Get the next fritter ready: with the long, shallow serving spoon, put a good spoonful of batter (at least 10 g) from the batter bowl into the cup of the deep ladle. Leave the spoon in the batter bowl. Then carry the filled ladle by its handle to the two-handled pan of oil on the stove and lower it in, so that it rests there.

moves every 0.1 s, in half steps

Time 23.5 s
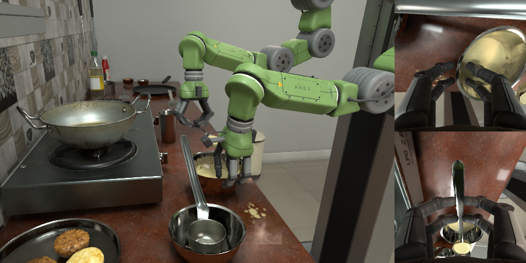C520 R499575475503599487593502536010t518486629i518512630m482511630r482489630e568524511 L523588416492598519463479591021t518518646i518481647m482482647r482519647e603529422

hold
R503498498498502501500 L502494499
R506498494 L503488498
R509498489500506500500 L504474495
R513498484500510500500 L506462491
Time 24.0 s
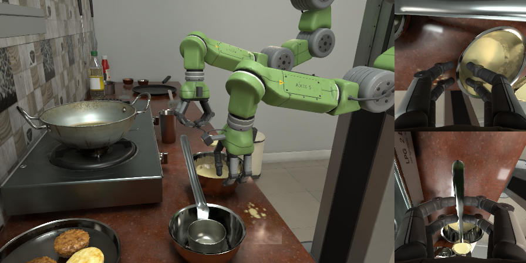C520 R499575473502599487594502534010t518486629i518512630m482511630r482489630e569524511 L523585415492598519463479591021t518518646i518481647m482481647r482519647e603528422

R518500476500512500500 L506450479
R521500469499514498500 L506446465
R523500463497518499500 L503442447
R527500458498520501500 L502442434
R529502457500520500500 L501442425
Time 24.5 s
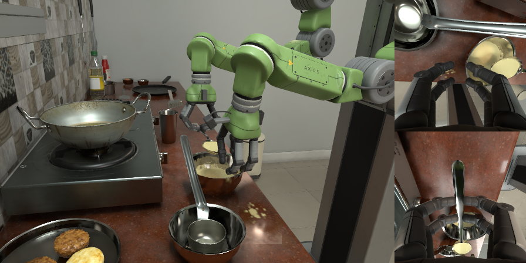C520 R504575465500599487598502520010t518486629i518512630m482511630r482489630e571526509 L524571404492598519463479591021t518518646i518481647m482481647r482519647e600522419

R528500455499520498500e509498489 L499444419497500499500e466472470
R528500455497520499500 L495444417494500499500e461472466
R528500452498520501500 L493444413493500497500e458468463
R526502449500520500500 L491444415491500497500e456464460
R520500443499520498500 L490442413491500497500e457462457
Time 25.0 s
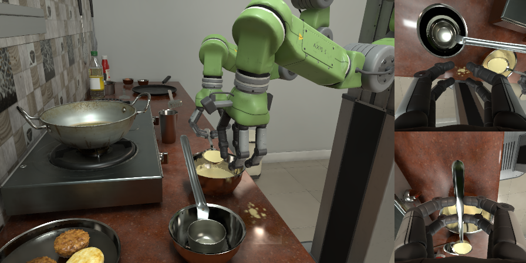C520 R511576452498599488600502502010t518486629i518512630m482511630r482489630e573527505 L522557382494599515463483591021t518518646i518481647m482481647r482519647e591514410

R515500440497520499500 L490444413491500497500
R513500436497518499500 L490444413489500495500
R509500431498518501500 L490444413489500495500
R507500428498518501500e489500476 L490444413489500498500e464442454
R506500426498518501500 L491444415489500498500
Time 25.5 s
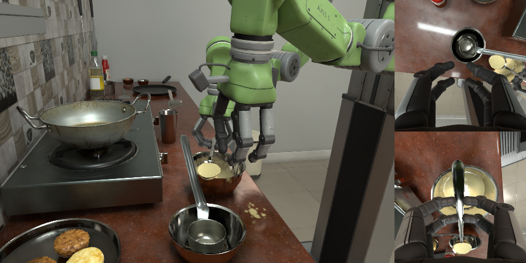C520 R513577435496599488599502485010t518486629i518512630m482511630r482489630e570526496 L519543359497600508463492592021t518518646i518481647m482481647r482519647e580501398

R504498427497518499500 L491444417489500498500
R504500427498518501500 L491448422491500497500
R503502433499516503500 L493454432492500498500
R504502442502514506500 L495466453
R506500455504512509500 L498478472496500501500
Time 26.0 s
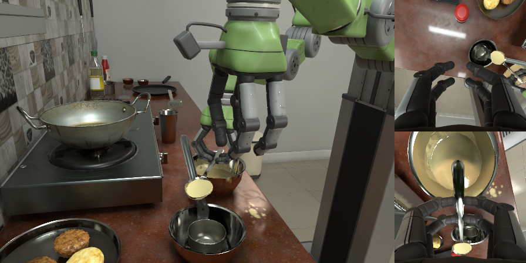C520 R514578416493599490595504470010t518486629i518512630m482511630r482489630e566523483 L516532339500600502463498593021t518518646i518481647m482481647r482519647e573490387

R506500469506508516500 L501486490
R507502481509504521500
R506504491514502524500
R508502497515502526500 L502498503
R509502499516500528500
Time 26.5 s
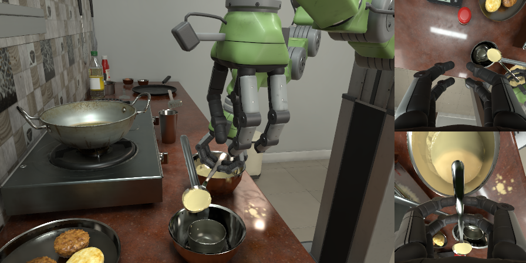C520 R515579411475597502591524467010t518486629i518512630m482511630r482489630e569521477 L516530337500600500463500593021t518518646i518481647m482481647r482519647e572489386

R509500499517500529500
R511498498520500530500
R513496498520500530500
R515496497518500531500
R515496497519500533500
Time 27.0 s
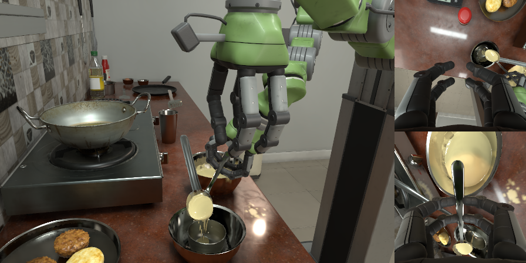C520 R516579410451585518581552474010t518486629i518512630m482511630r482489630e576521471 L516530337500600500463500593021t518518646i518481647m482481647r482519647e572489386

R516492494519500533500
R517492493519500533500
R517494493518500531500
R517494496519500528500
R513494498516498523500 L502498503
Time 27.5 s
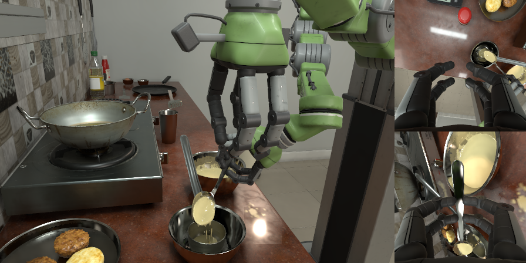C520 R519577409430564532563576486010t518486630i518512630m482511630r482489630e581517462 L516530337500600500463500593021t518518646i518481647m482481647r482519647e572489386

R511494498511498519500
R509496499507500514500
R506496501506500508500
R504498502502500503500
R502498503
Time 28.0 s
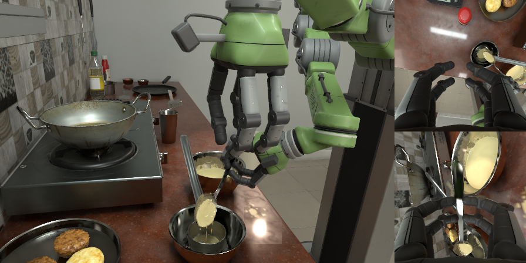C520 R521576408423553536555583493010t518486630i518512630m482511630r482489630e583514456 L516530337500600500463500593021t518518646i518481647m482481647r482519647e572489386

hold
hold
hold
hold
hold
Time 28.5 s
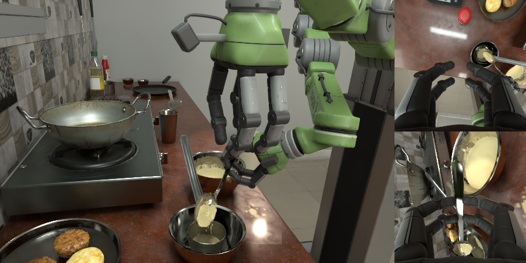C520 R521576408423553536555583492010t518486630i518512630m482511630r482489630e583514456 L516530337500600500463500593021t518518646i518481647m482481647r482519647e572489386

R502498506 L502498506
hold
hold
R502496503t500501499
hold
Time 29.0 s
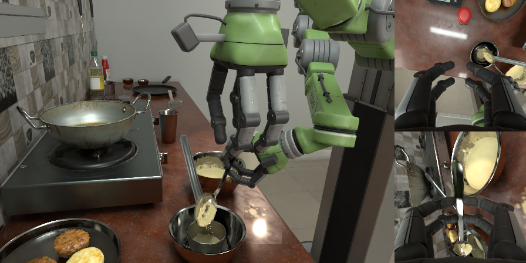C520 R521576408423554536555583492010t518486630i518512630m482511630r482489630e583515457 L516530338500600500463500593021t518518646i518481647m482481647r482519647e572489387

hold
hold
hold
hold
hold
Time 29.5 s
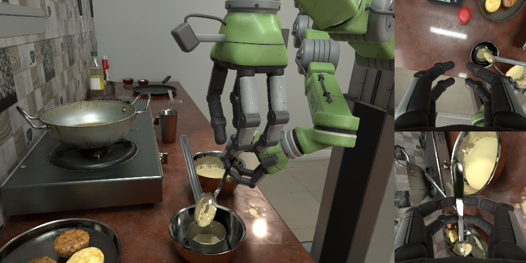C520 R521576408423553536555583492010t518486629i518512630m482511630r482489629e583515457 L516530338500600500463500593021t518518646i518481647m482481647r482519647e572489387

hold
hold
hold
hold
hold
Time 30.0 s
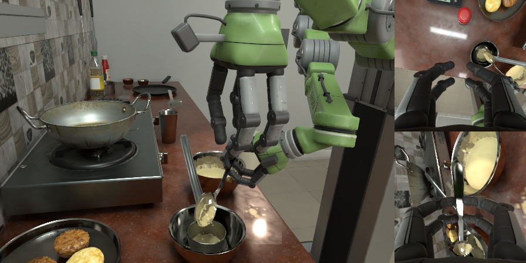C520 R521576408423553536555583492010t518486629i518512630m482511630r482489629e583515457 L516530338500600500463500593021t518518646i518481647m482481647r482519647e572489387

hold
hold
hold
hold
hold
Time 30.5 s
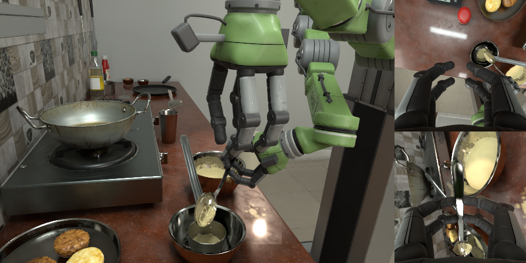C520 R521576408423554536555583492010t518486629i518512630m482511630r482489629e583515457 L516530338500600500463500593021t518518646i518481647m482481647r482519647e572489387

hold
R499498506498500497500
R497498507493500490500
R492498510486500483500
R488496511481500474500
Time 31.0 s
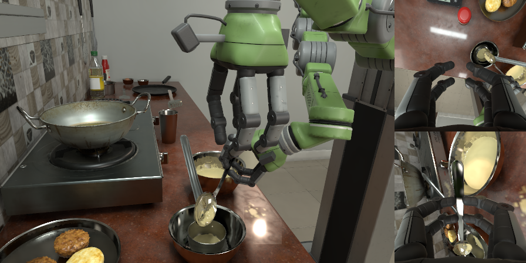C520 R520576409427560533560579489010t518486629i518512630m482511630r482489629e582517461 L516530338500600500463499593021t518518646i518481647m482481647r482519647e572489387

R484496513480500470500
R485496510479500468500
R487500509477500469500
R487500509477500469500
R488500511479500468500
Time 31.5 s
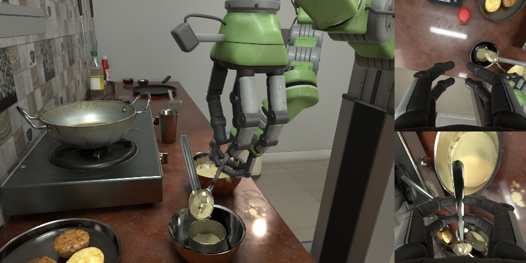C520 R517577410447583519579556476010t518486629i518512630m482511630r482489629e577521471 L516530338500600500463500593021t518518646i518481647m482481647r482519647e572489387

R489500509478500467500
R491500511479500468500
R491498518482498469500
R492492542487492473500
R492488568493486478500
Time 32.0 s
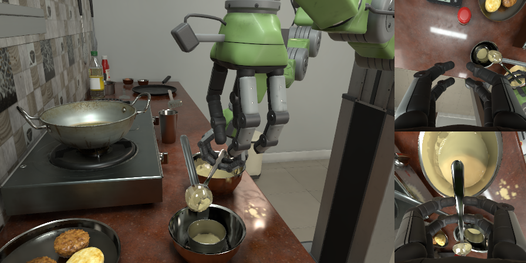C520 R514577414472596504592528471010t518486629i518512630m482511630r482489629e571522479 L516530338500600500463499593021t518518646i518481647m482481647r482519647e572489387

R493488591498480482500
R492486604502476484500
R493486608506474487500
R493488608506472487500
R491490605506472487500
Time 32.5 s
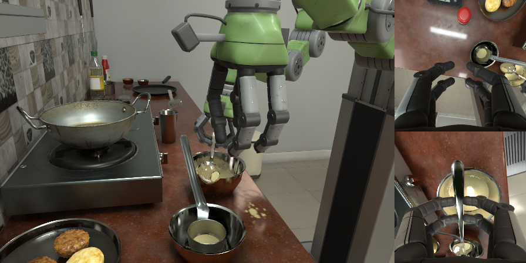C520 R513574440486599500599514492010t518486629i518512630m482511630r482489629e573525496 L516530338500600500463500593021t518518646i518481647m482481647r482519647e572489387

R490490600507474486500
R489490596508474487500
R488492587511474491500
R485496568518476495500
R481498547525480498500
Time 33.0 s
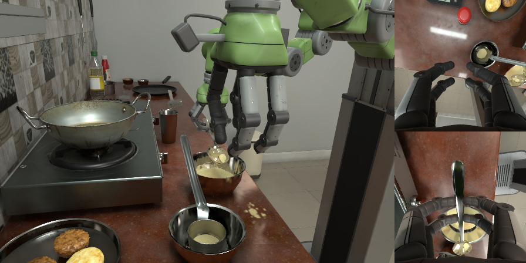C520 R510573462495600505599504516010t518486629i518512630m482511630r482489629e574523505 L516530338500600500463500593021t518518646i518481647m482481647r482519647e572489386

R479500526528482503500
R482504512529484507500
R488514503524488508500
R496522498519494507500
R502528496515498504500
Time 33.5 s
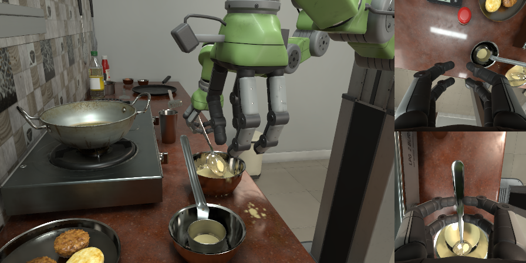C520 R506575465489596527596503528010t518486629i518512630m482511630r482489629e571520500 L516531338500600500463500593021t518518646i518481647m482481647r482519647e572489386

R504528495512498504500
R505524497508500504500
R503518498505500504500
R502512499
R503508501
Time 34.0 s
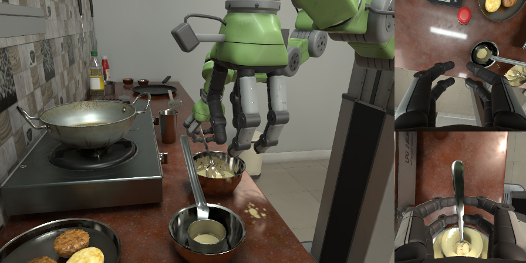C520 R506581464486593534596503529010t518486629i518512630m482511630r482489629e570522497 L516530338500600500463500593021t518518646i518481647m482481647r482519647e572489387

R503502501500500500500
hold
hold
hold
Re495484496
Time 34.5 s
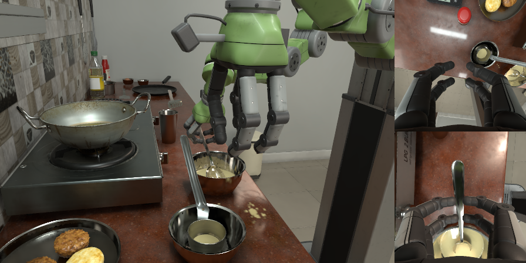C520 R506582464486593535596503529010t518486629i518512630m482511630r482489629e570522497 L516530338500600500463500593021t518518646i518481647m482481647r482519647e572489386

hold
hold
Rm500498499r500502499
Rt500501500i500499500m500499500r500501500
Rt500499500i500501500m500501500r500499500
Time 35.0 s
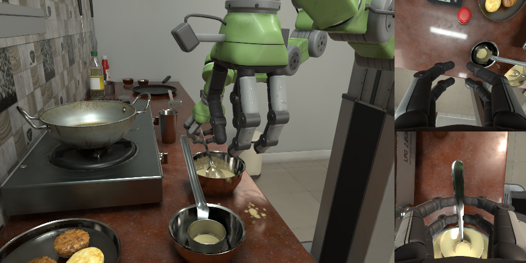C520 R506582464486593535596503529010t518486629i518512630m482511630r482489630e570521497 L516530338500600500463500593021t518518646i518481647m482481647r482519647e572489386

Rt500498500i500502500m500502500r500498500
Rt500497500i500503500m500503500r500497500
Rt500496500i500504500m500503500r500497500
Rt500493501i500508500m500508500r500492500
Rt500495501m500508500r500492500
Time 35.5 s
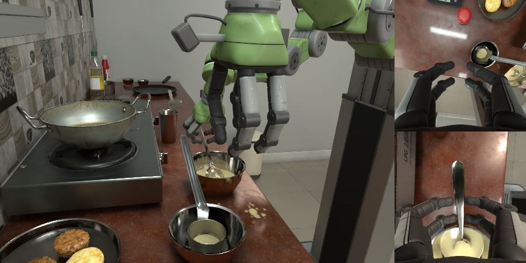C520 R506582464487593534596503529020t518481629i518517630m482516630r482485630e570521497 L516530338500600500463500593021t518518646i518481647m482481647r482519647e572489386

Rt500497501
Rr500497501
hold
hold
R503496501
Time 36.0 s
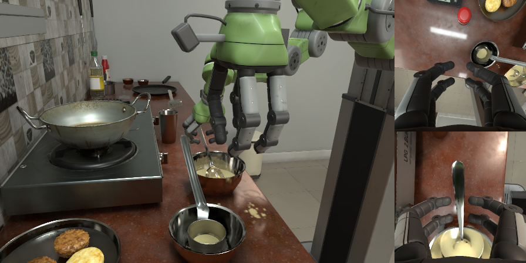C520 R506582464487593534596503529028t518478630i518521630m482522630r482478631e570521497 L516530338500600500463500593021t518518646i518481647m482481647r482519647e572489386

R503492501
R505484497
R506472491
R509464484501498504500
R511460481498496511500
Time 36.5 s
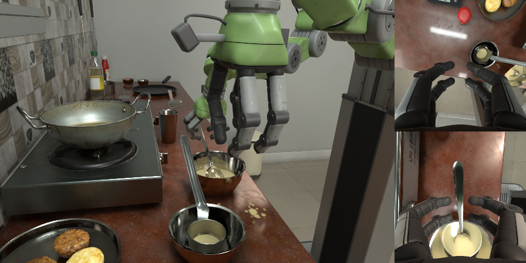C520 R507577462485593534595504530028t518478630i518521630m482522630r482478631e570519496 L516530338500600500463500593021t518518646i518481647m482481647r482519647e572489386

R515462476495492518500
R517466472493488526500
R521470469494484531500e541508518 Le497502499
R521470469493484533500
R519470468492484534500
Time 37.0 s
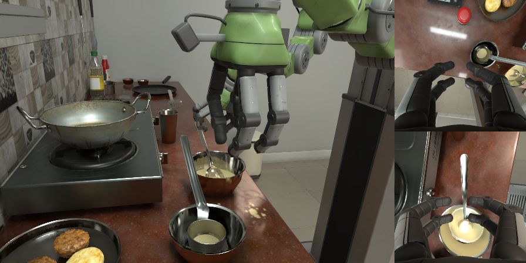C520 R510568454461588527588527539028t518478630i518521630m482522630r482478631e580520499 L516530338500600500463499593021t518518646i518481647m482481647r482519647e572489386

R519474468490484536500
R518476466490482536500
R514480467492484534500
R509486467492484534500
R504498466493484536500
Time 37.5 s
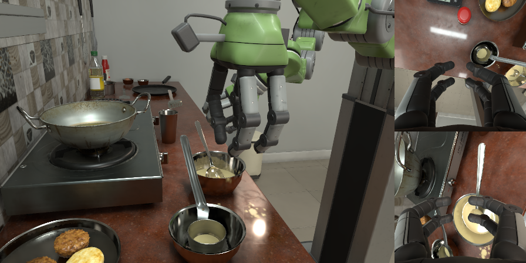C520 R513562444432573513568555547028t518478630i518521630m482522630r482478631e588526505 L516530338500600500463500593021t518518646i518481647m482481647r482519647e572490386

R498510465493482536500
R490518463490482536500
R486522464490482536500
R486524464490484536500
R488524465491484537500
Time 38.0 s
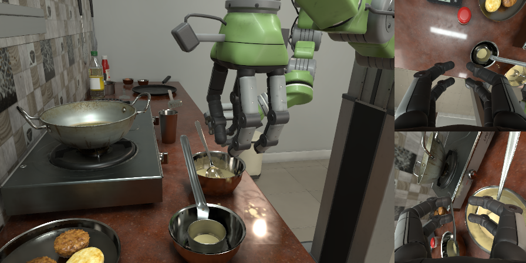C520 R510566434412548497540576551028t518478630i518521630m482522630r482478631e591534508 L516530338500600500463500593021t518518646i518481647m482481647r482519647e572490386

R487524466491482537500
R488524467492482534500
R487522470493484529500
R489518476494488523500
R493512486497492517500
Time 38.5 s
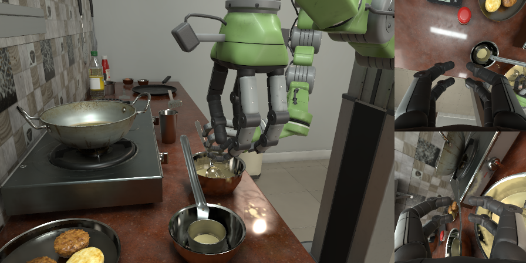C520 R506571424404521482510587549028t518478630i518521630m482522630r482478631e591539507 L516530338500600500463500593021t518518646i518481647m482481647r482519647e572490386

R498506494497494509500
hold
hold
hold
R496498501
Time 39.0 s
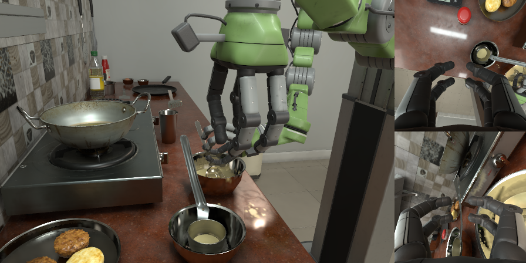C520 R506571423404517480505587548028t518478630i518521630m482522630r482478631e590540506 L516530338500600500463500593021t518518646i518481647m482481647r482519647e572490386

R488500501
R479502497
R472504497
R469502494
R472504497
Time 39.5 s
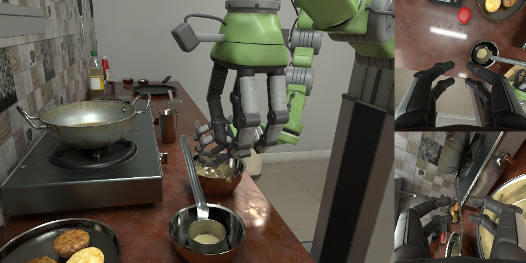C520 R500572422404517480505587548028t518478630i518521630m482522630r482478631e588540504 L516530338500600500463500593021t518518646i518481647m482481647r482519647e572490386

R476502497
R480504499
R487500499
R493500500
hold
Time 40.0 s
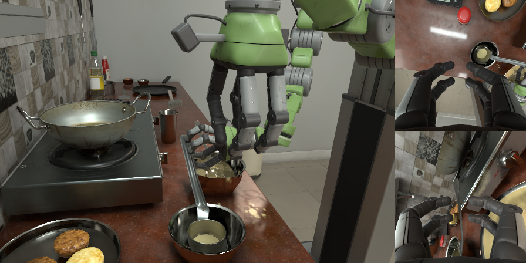C520 R495573421404517480505587548028t518478630i518521630m482522630r482478631e586539501 L516530338500600500463500593021t518518646i518481647m482481647r482519647e572490386

hold
hold
Rt500506500i500496500m500495500r500505500
hold
Ri500496501r500505500
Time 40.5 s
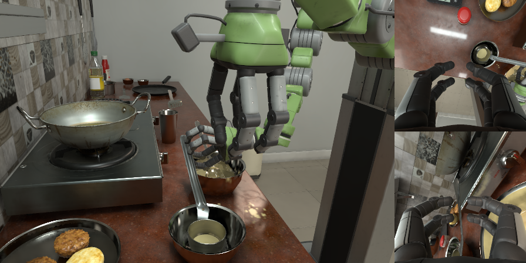C520 R495573421404517480505587548021t518483630i518519630m482519630r482481631e586539501 L516530338500600500463500593021t518518646i518481647m482481647r482519647e572490386

Rt500503500i500496500m500495500r500505500
Ri500495500m500495500r500505500
Rt500502500i500495500m500495500r500505500
Rt500503500i500495500m500495500r500505500
Rt500503500i500495500m500495500r500505500
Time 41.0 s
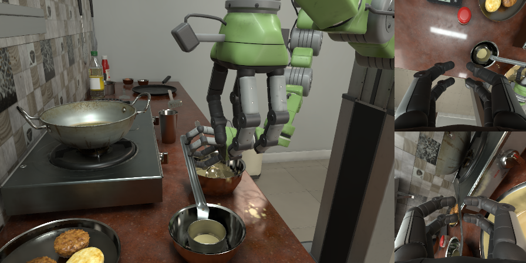C520 R495573421404517480505587548011t518486630i518513630m482512630r482488631e586539501 L516530338500600500463500593021t518518646i518481647m482481647r482519647e572490386

Rt500504500i500495500m500495500r500505500
Rt500504500i500495500m500495500r500505500
Rt500504500i500495500m500495500r500505500
Rt500504500i500496500m500500499r500500499
Rt500502498i500496497m500495496r500506496
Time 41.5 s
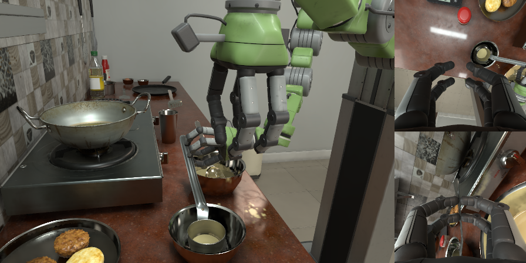C520 R495573421404517480505587548000t518491631i518507631m482508632r482492632e586539501 L516530338500600500463500593021t518518646i518481647m482481647r482519647e572490386

Rt500507494i500488491m500487490r500514490
Rt500511490i500482485m500479485r500520485
Rt500512491i500481485m500479485r500522484
Rt500511492i500481486m500480486
hold
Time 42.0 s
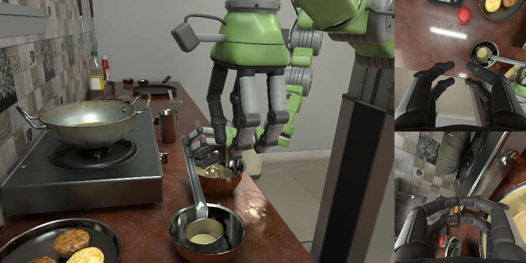C520 R495573421404517480505587548000t518493629i518506629m482506630r482493630e586539501 L516530338500600500463500593021t518518646i518481647m482481647r482519647e572490386

hold
hold
hold
hold
hold
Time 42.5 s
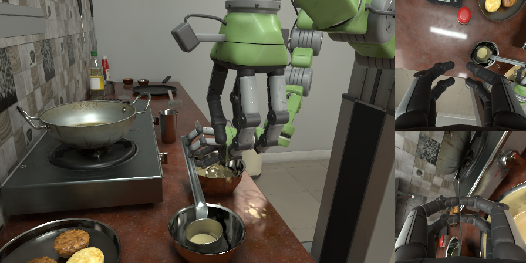C520 R495573421404517480505587548000t518493629i518506629m482506630r482493630e586539501 L516530338500600500463500593021t518518646i518481647m482481647r482519647e572490386

R501496502
R501492502
R501486502
R502478503
R502464503
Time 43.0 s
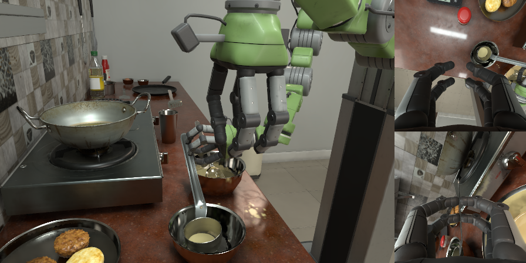C520 R495571421404517480505587549000t518493629i518506629m482507630r482493631e586539501 L516530338500600500463500593021t518518646i518481647m482481647r482519647e572490386

R502452506498502501500
R499440510
R497430514499504503500
R490420521498506504500
R483418528498506504500
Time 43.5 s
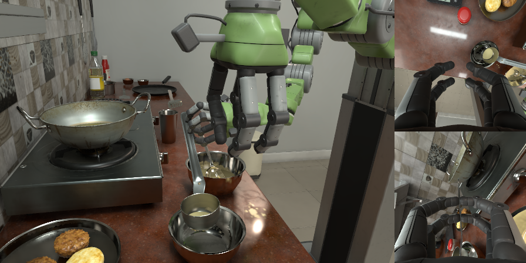C520 R494555423403516482505587549000t518493629i518506629m482507630r482493631e587537504 L516530338500600500463500593021t518518646i518481647m482481647r482519647e572490386

R474420537498506504500
R467424544498506504500
R461426550498506504500
R458428552501506504500
R458430552501508504500
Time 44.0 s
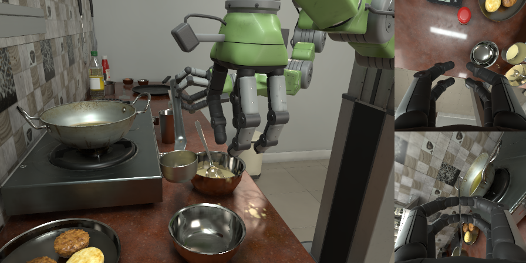C520 R484536434402513487505587549000t518493629i518506629m482507630r482493631e587534508 L516530338500600500463500593021t518518646i518481647m482481647r482519647e572490386

R456432553499508506500
R456434553498506504500
R455436554498506504500
R451442557498506504500
R450448558499508506500
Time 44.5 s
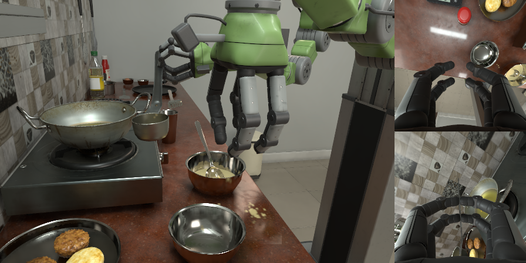C520 R472520448401510492505587549000t518493629i518506629m482507630r482493631e585530510 L516530338500600500463500593021t518518646i518481647m482481647r482519647e572490386

R447458562501508504500
R444466564499506503500
R442474565498506504500
R441482566499506506500
R441490566501506504500
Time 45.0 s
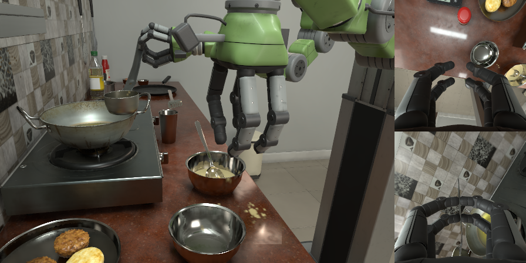C520 R457512464400506498504587550000t518493629i518506629m482507630r482493631e580528510 L516530338500600500463500593021t518518646i518481647m482481647r482519647e572490386

R441496566499506503500
R441506563499506503500
R443514562498506504500
R448524556
R454530550498502501500
